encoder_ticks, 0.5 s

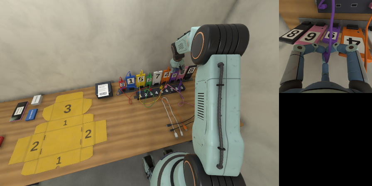R joints 17 38 82 -20 35 -60, 596 -246 929, 23 -32 -92, 54 83 -15, 6, tips 0 -10 130, 9 4 130, -11 6 131. Torso joints 270. Base. Camera 43 193 1509, 56 -14 -82, -24 -97 0
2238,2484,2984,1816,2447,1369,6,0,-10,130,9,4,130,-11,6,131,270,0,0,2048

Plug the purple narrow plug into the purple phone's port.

2292,2638,2623,2073,2868,1116,0,0,-3,126,-3,-1,122,2,0,121,270,0,0,2048
